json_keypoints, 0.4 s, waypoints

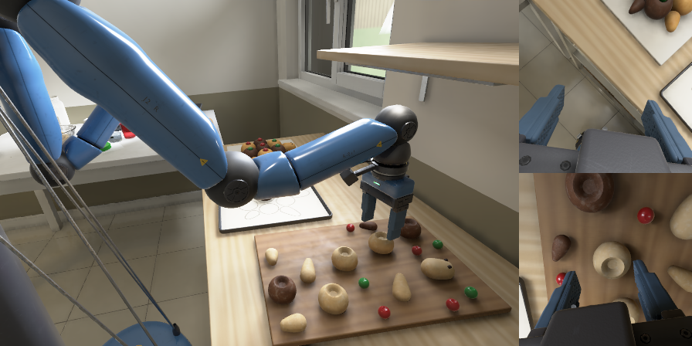R 544 -453 72, 0 1 -100, -32 -95 -1, 65. L 438 251 173, 52 5 -85, 10 -100 0, 94. Base. Camera 12 -675 459, 59 68 -43, 74 -67 -6
{"right": {"points": [543.8, -453.7, 192.1, 557.9, -412.8, 72.3, 530.4, -493.4, 71.8]}, "left": {"points": [375.9, 245.1, 275.3, 443.8, 194.3, 173.1, 432.8, 307.8, 173.0]}, "base": [0.0, 0.0, 0.000]}

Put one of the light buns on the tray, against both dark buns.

{"right": {"points": [543.5, -463.3, 190.7, 557.9, -423.4, 70.6, 529.1, -503.7, 70.8]}, "left": {"points": [375.7, 245.5, 275.2, 443.7, 194.8, 173.0, 432.6, 308.3, 172.9]}, "base": [0.0, -0.1, 0.000]}
